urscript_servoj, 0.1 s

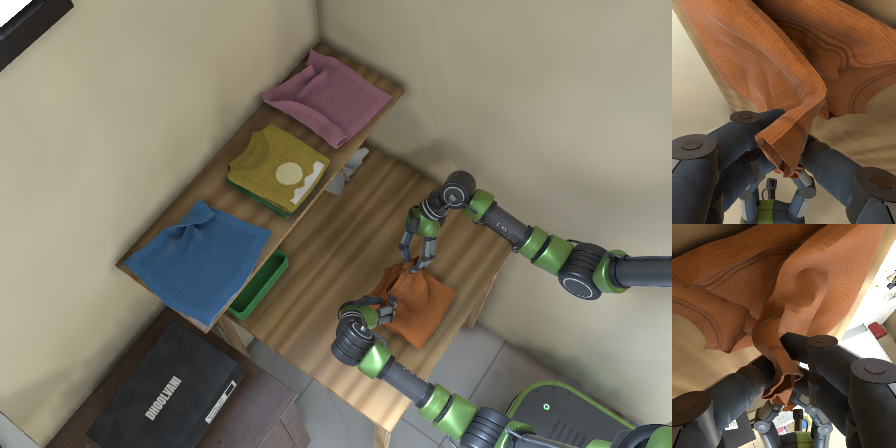R joints -1 28 75 -147 76 23, 648 -56 895, -24 69 -68, -94 -1 33, 0, tips 0 -7 146, 12 5 147, -12 5 148. L joints 1 27 76 -143 74 24, 647 62 895, -22 -76 -62, 94 0 -33, 0, tips 0 6 146, 12 -5 147, -12 -5 148. Torso joints 598. Base. Camera 368 557 2493, 29 -34 -90, -81 -58 -4
servoj([-0.0177, 0.4953, 1.3111, -2.5658, 1.3210, 0.4069]) # right
rq_move(255) # right
set_thumb([0.000, -0.007, 0.146]) # right
set_index([0.012, 0.005, 0.147]) # right
set_middle([-0.012, 0.005, 0.148]) # right
servoj([0.0176, 0.4672, 1.3185, -2.4881, 1.2907, 0.4138]) # left
rq_move(255) # left
set_thumb([0.000, 0.006, 0.146]) # left
set_index([0.012, -0.005, 0.147]) # left
set_middle([-0.012, -0.005, 0.148]) # left
set_torso([0.598])
set_base([0.000, 0.000, 0.0000])

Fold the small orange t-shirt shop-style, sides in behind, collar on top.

servoj([-0.0168, 0.5453, 1.1733, -2.5624, 1.2743, 0.3846]) # right
set_thumb([0.000, 0.026, 0.124]) # right
set_index([0.012, -0.020, 0.132]) # right
set_middle([-0.012, -0.022, 0.131]) # right
servoj([0.0159, 0.5214, 1.1783, -2.4869, 1.2534, 0.3845]) # left
set_thumb([0.000, -0.026, 0.124]) # left
set_index([0.012, 0.019, 0.132]) # left
set_middle([-0.012, 0.023, 0.131]) # left
